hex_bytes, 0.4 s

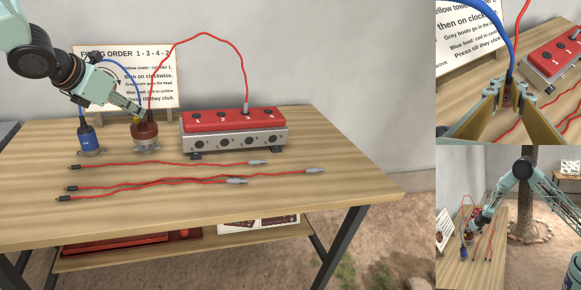R -252 404 752, 39 71 59, 83 1 -56, 14. Base. Camera 569, 2 58 82, 100 -3 0

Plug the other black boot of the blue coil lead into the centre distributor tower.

7AD8058647E88107E5FFF800800800
